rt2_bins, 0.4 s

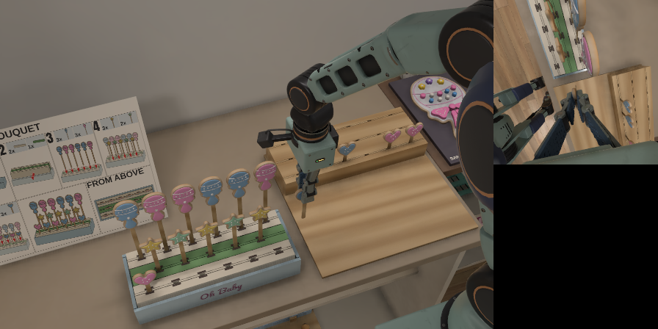R 421 148 194, 1 -1 -100, 100 0 1, 8. Base. Camera -210 452 1095, 62 -18 -76, -32 -95 -3

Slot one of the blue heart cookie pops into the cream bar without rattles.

0 81 180 130 128 128 128 242 128 128 128
